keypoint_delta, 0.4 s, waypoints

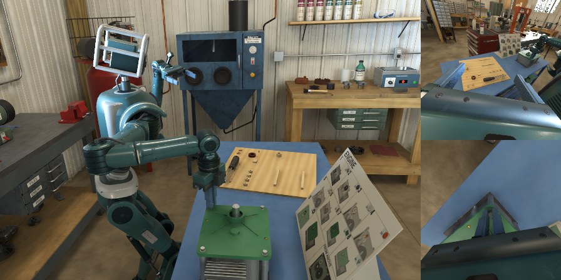R -18 546 841, 1 100 0, 57 -1 82, 9. L -137 292 1577, 72 24 -65, -69 11 -72, 110. Base. Camera 682, -1 37 93, 100 4 0

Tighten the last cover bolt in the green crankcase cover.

R500500501497500520504500477 L500500500 B500500500
